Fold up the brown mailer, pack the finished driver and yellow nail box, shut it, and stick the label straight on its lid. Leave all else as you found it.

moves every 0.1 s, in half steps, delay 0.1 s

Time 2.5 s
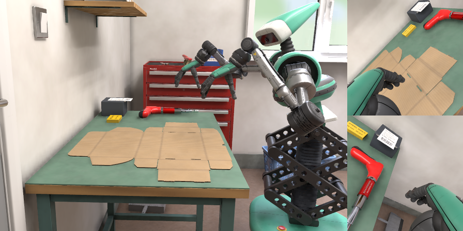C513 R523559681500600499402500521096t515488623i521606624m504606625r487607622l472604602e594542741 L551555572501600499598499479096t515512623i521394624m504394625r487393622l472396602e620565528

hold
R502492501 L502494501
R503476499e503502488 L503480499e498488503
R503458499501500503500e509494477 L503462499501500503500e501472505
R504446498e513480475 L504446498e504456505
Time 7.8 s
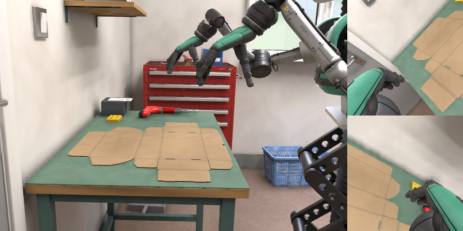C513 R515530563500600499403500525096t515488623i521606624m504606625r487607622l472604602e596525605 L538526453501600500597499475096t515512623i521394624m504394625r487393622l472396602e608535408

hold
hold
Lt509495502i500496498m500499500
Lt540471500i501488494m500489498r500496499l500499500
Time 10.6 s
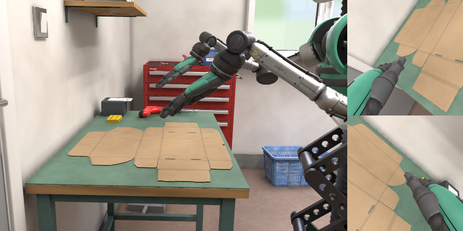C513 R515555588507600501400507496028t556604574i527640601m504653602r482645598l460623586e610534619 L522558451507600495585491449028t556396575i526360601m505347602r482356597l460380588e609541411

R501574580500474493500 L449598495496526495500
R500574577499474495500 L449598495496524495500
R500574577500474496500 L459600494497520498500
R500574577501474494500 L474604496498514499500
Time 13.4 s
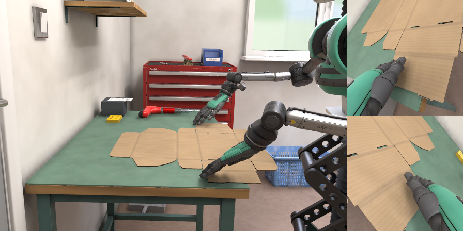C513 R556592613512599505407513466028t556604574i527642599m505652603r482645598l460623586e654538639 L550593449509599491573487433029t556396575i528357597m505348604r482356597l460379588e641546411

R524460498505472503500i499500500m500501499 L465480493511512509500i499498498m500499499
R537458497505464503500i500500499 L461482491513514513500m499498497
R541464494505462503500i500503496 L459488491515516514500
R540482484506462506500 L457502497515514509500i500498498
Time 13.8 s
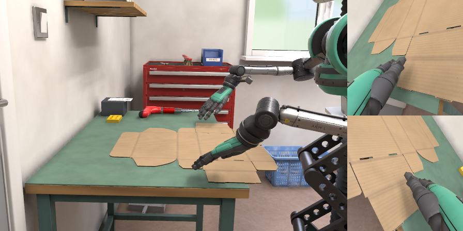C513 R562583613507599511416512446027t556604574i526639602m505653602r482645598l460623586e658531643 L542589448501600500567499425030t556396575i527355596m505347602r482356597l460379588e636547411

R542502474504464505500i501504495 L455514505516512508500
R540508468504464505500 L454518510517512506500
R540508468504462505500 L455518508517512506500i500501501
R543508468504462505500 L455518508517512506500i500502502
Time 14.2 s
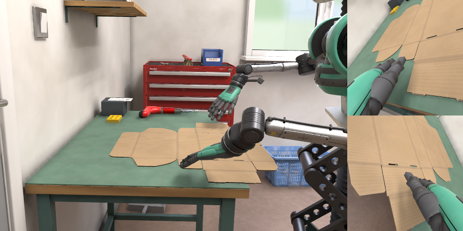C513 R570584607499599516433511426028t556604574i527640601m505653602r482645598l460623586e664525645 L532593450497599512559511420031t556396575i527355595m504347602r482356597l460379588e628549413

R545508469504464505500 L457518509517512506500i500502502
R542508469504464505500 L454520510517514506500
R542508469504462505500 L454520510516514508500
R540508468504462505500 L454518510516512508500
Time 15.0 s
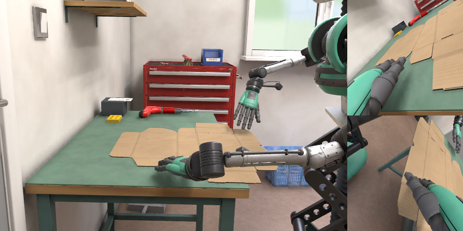C513 R586588595481596518478514403028t556604574i527640601m505653602r482645598l460623586e670515647 L514600454494593537543536417030t556396575i527357597m504347602r482356597l460379588e605554425

R509502494
hold
hold
L500498500
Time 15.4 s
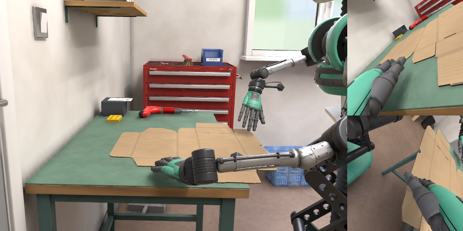C513 R587588594480596518482514403028t556604574i527640601m505653602r482645598l460623586e670516647 L513601455494592539541538417030t556396575i527357597m504347602r482356597l460379588e603554426

hold
R499516502
R499540502 L502498501
R499552502
R499546502
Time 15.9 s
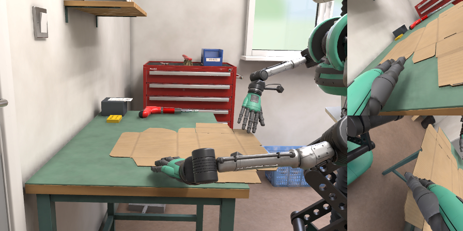C513 R587593594481597517481514403028t556604574i527641601m505653602r482645598l460623586e669520646 L513600455494592538542537417030t556396575i527357597m504347602r482356597l460379588e604554426

R499534502i500503496 L498502520500504500500
R498524499 L491506546503508499500
R500514500 L487510576507514500500
L483514595507518500500
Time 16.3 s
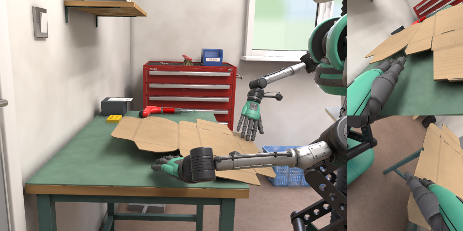C513 R587600594481597517481514403028t556604574i526641601m504654601r482645598l460623586e669524645 L512601461495592540538538416030t556396575i527357597m504347602r482356597l460379588e600555430

L481514605507522500500
Rm500499501 L481514608509522501500
L481514608509520501500
R500496500 L482514604507520500500
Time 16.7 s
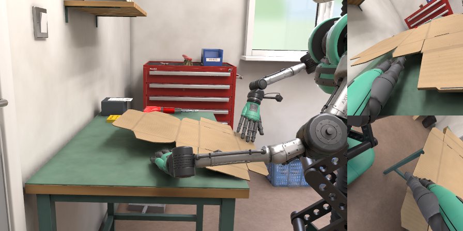C513 R587600594480597517481514403028t556604574i526641601m505654601r482645598l460623586e669524645 L508604483502589546526544414030t555396575i527357597m504347602r482356597l460379588e589555443

R500476500m500498502 L486508573504514500500
R500452500 L495502532502506501500
R495446490497506498500
R488458474490512497500m500501499 L501498498
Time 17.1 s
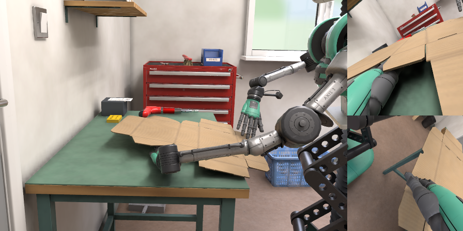C513 R587594594481597517481513403027t556604574i526641600m505652603r482645598l460623586e669520646 L506606495506588548518546413030t555396575i527357597m504347602r482356597l460379588e583554450

R477474460484520492500
R469486451478526489500
R465492446477528488500
R466494444477530488500
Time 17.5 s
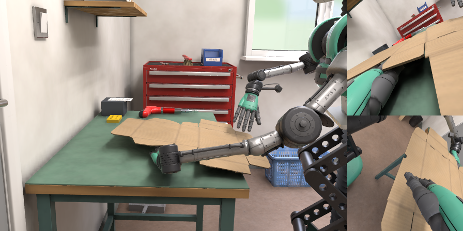C513 R582589585488599507467503406028t556604574i526641600m505653602r482645598l460623586e665529643 L506606495506588548518546413030t555396575i527357597m504347602r482356597l460379588e583554450

R462498442478530489500
R457502439480528495500
R447512433481526500500
R439522428485524505500
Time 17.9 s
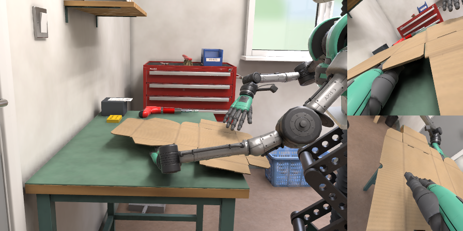C513 R574589572495600494448492415028t556604574i526641600m505653602r482645598l460623586e659542637 L506606495506588548518546413030t555396575i527357597m504347602r482356597l460379588e583554450

R443532433489522507500
R451536445492518509500
R473540467496512507500 L500496500502502501500
R493542489 Li500499499
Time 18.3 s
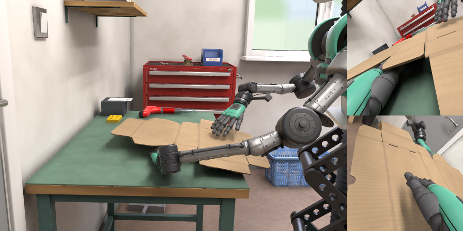C513 R563596559490599487437484424028t556604574i526641600m505653602r482645598l460623586e653553628 L506606495506588548518546413030t555396575i527357597m504347602r482356597l460379588e583553450

R502544504 L502494501502502501500
R506548506
R506544506
Ri500500499m499496505 Lt501500498
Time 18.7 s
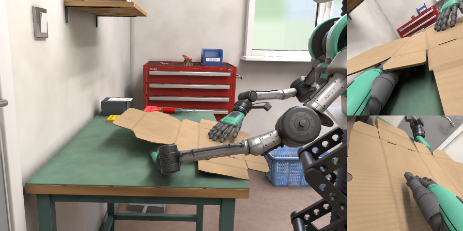C513 R562602559486598484436479426032t556604574i527644596m505658596r482649593l460623586e655554627 L506606495506587548517547413030t554396576i526356597m504347602r482356597l460379588e583553450

Ri500496504m499493509r500495506 Lt502500498
Ri500498501m499492510r500494507l500501499
Ri500496504m499491511 Lt503499497
R507524504i501498500m499491511r500494507 L492496509t504499497
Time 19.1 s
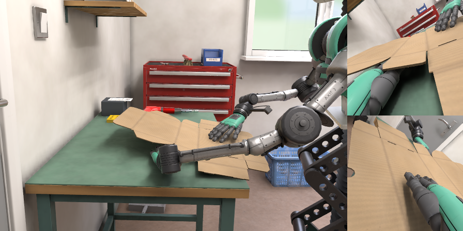C513 R562603559484597483437477426033t556604574i526645595m505658596r482649592l460624585e656554627 L506606495506587549517547413030t554397576i526356597m504347602r482356597l460379588e583553450

R506526506i501495503m499492510r500492509l500499501 L484500518t503499497
R506528506i501497502m499491510r500491510 L481500528i501500500
Ri501497502m499491511r500490511 L483498532t501499497
Rm499490512r501490511 L490494536t500498497
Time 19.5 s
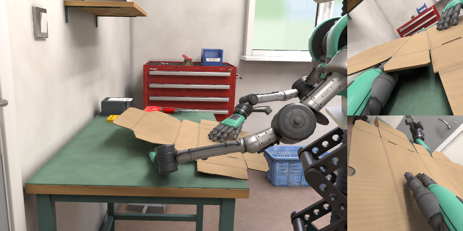C513 R562603559483597483437476426033t556604574i527645594m504658595r481648592l460623585e656554627 L504606499506587549517547414030t557397575i527356597m504347602r482356597l460379588e579551454

R509524505510498487500i501497503r501490512 L498494534
Ri501497504m500488514r501489513 L501494526
Rm500487515 Lt500499497
Ri501497504m500487515 Lt501499498i499500499l501500500
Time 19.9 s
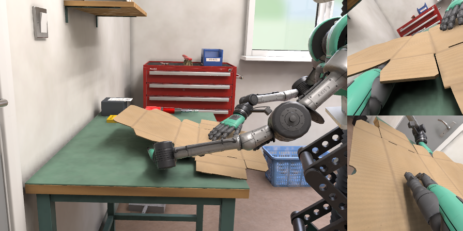C513 R562603559483597483437476426032t556604574i527644594m504658596r481648593l460623585e656554627 L503606504506587549517547414029t556396574i527356597m504347602r482356597l460379587e579552456

Ri501497504m500486516r502489513 Ll501500500
Ri500497504m501485516r502488513 Lt501500499
Ri500497504m501484517r502487514 L498486508500506507500t501500498l499500500
Ri501499502r502486514 L496472514502514515500t502500499l499497496
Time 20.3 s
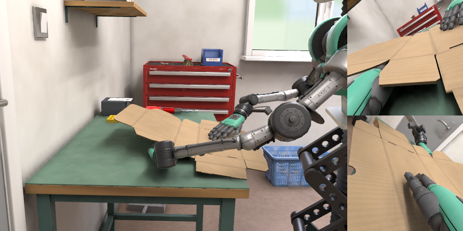C513 R562603559483597482437475426031t556604574i527644596m504657598r482647595l460623585e656554627 L503606504506587549517547414029t555395574i527357596m504347602r482356597l461380589e579551456

Ri501498502m500483517r502487512 L499462518501520522500t502500499
Ri500498503m500483517 L504458516499520525500t503500499i500499500
Ri500496504m500482517 L511458513498518527500t504501498i500500501
Ri500496505m500481518 L515460514495518527500t506501498
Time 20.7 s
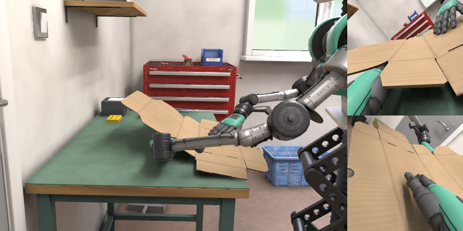C513 R561602559482597482437474426031t556604574i527643597m505656599r482646595l460623585e657554627 L503599507498587549498549413029t552395575i526356596m504347602r482356597l461379588e580552455

Ri499498503m499481518r501487513 L520462510495516527500e525516471
Ri498498503m498481517r500488512 L524464507497514528500t506500496
Ri498499501m498481517 L522474506496510521500t506500496
Rm497481517r499488511 L512486503t506500496
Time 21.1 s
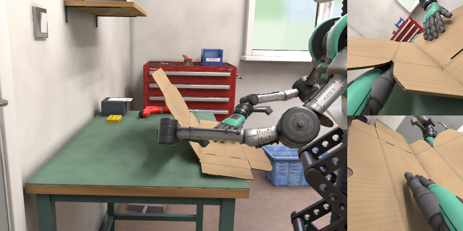C513 R562603558482597482438475426029t556604574i528642598m506653602r484643599l460623585e656554627 L506592509485587547480544413030t553396576i526356597m504347602r482356597l461379588e586555449

Ri498499501m496482516r499490509 Lt507500496
Rr499491508
Rr499491508
Ri499500500m496483515r498492508 L518494497501502505500t506500496
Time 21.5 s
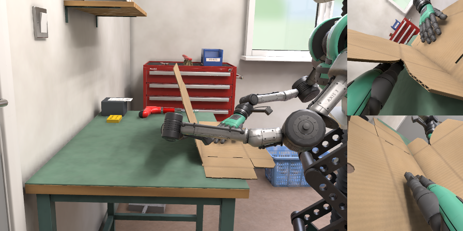C513 R562603558483597482438475425028t556604574i527642598m506652603r484642601l460623585e656554627 L507591509484587546478543412030t555396574i526356597m504347602r482356597l461379588e586556449

Rm495483515r498492507 L542488493499504513500
Rm495484515r498493507 L550482491496504526500t506501497
Rr498494506 L542480493494504534500
Rm495484515r498494505 L534484495493504535500t508503498
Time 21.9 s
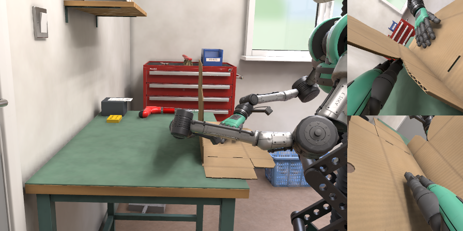C513 R562603558483597482438475425029t556604574i526643597m506653602r483643600l460623585e656554627 L514588508473585545472537412028t553395573i526356597m504347602r482356597l461379588e596560442

Rr498494506 L530488497492504537500
Rm495484514r498495505 L529492499492504540500t506502499
Rm494484514 L527494498491506539500t507502500
Ri501500500r498495505 L524496498491506534500t507502500
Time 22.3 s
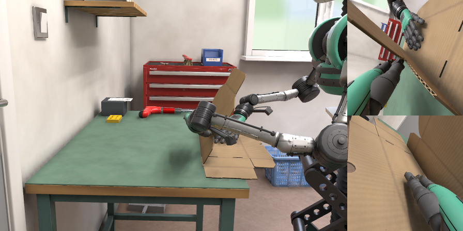C513 R562603558483597482438475425029t556604574i526643597m505653602r483643599l460623585e656554627 L519584508452578541462523411029t554396573i526356597m504347602r482356597l461379588e606562436

Rm495483515r498496504 L522500499491504530500t508503500
Rm495483515 L514504499494502522500
L505506499t507503500
Ri501499501r499496504 Lt506502500
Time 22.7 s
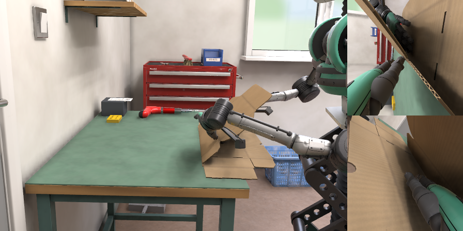C513 R563603558483597482438476425030t556604574i526644596m505654602r482644599l460623585e656554627 L522583507439570538457512410029t554395573i526356597m504347602r482356597l461379588e612563433

Rr499497503 Lt506502500
Rm494483515 Lt507503500
L502510501499502502500t508504500
Rr499497503 L503512502
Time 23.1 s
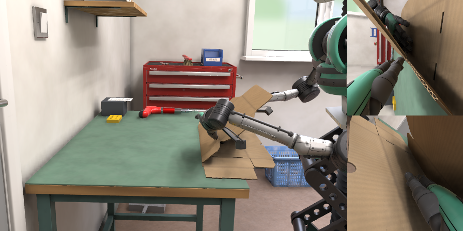C513 R563603558483597482438476425030t556604574i526644596m505654601r482644599l460623585e656554627 L523583507439570539457512411029t553395574i526356597m504347602r482356597l461379588e612563433

L499514502500500496500t508504501
Ri501499502r499498502 L489514503501500487500t511505501
Rm494482516 L480512502505498477500t512506501
L471508501508498467500t510505501
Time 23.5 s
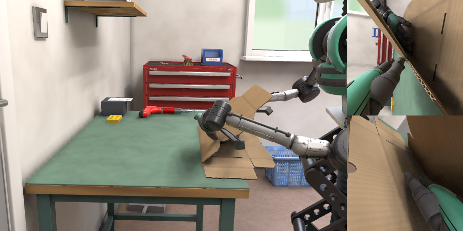C513 R563603558483597483438476425030t556604574i527644596m505654601r482644598l460623585e656554627 L521584508446574540458518411031t558398574i526356597m504347602r482356597l461379588e609563435

Ri501498502 L468510499508498463500t502501500
L465512500507498462500t497498499
Ri502499501r499498502 L467518501507498462500t498498499
Ri502499500 L466520503507496462500t499499499
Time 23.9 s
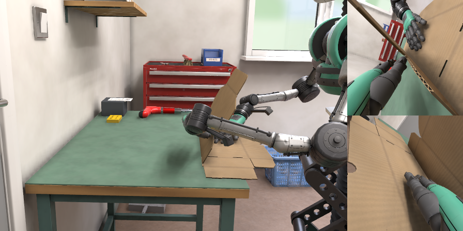C513 R563603558483597482438476425030t556604574i527644596m504654601r482644598l460623585e656554627 L516587508467583544467534412031t557397574i526356597m504347602r482356597l461379588e598560441

Rm494481517 L466524503507494462500t498498499l500501500
Ri501498501 L465528500507492462500t497498500
Ri500498502r499499502 L467534496507490462500t496498500
L467538492505486465500t498500500l499496495
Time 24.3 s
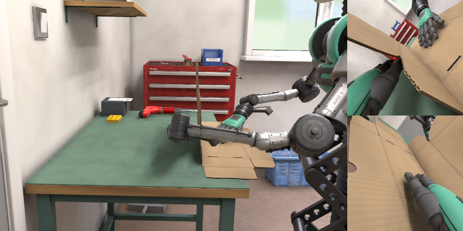C513 R563603558483597483438476425030t556604574i528644596m504654601r482645598l460623585e656554627 L510593508489587548483546413029t554395573i526356597m504347602r482356597l461382591e588557448

Ri500498503 L477530491501488475500t500500501
Rm494480518r500499500 Lt502501501l499496495
Ri499498503r500499501 L496504500499498497500
Rr500500499
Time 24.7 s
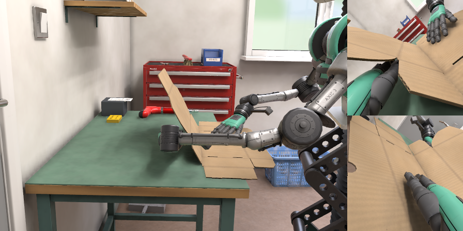C513 R563603558483597482438476425030t556604574i528644596m504654601r482645598l460623585e656554627 L508596507496587549493548413029t554396574i526356597m504347602r482356597l461380588e584555451

Rr500498501
hold
Rm494479518r501498502 Lt501500500
Rr501500501
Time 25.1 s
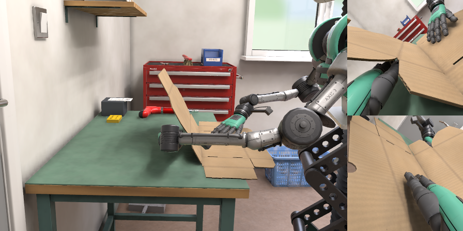C513 R563603558483597482438476425030t556604574i527644596m504654601r482644597l460623585e656554627 L508596507496587548493548413029t555396574i526356597m504347602r482356597l461380588e584555451

L494504499
Ri499498502m494479518r500499502 Lt502501500
hold
Lt500500499
